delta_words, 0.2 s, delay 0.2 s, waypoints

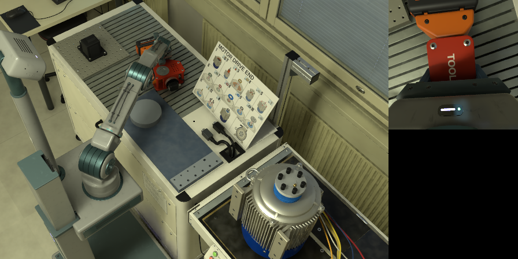R -153 1761 1702, -15 91 38, 92 -1 39, 76. Base. Camera 1798, 1 81 59, 100 -2 0

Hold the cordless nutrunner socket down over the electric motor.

R left 2 up 2 near 1 tipnear 1 close 10 B500500500
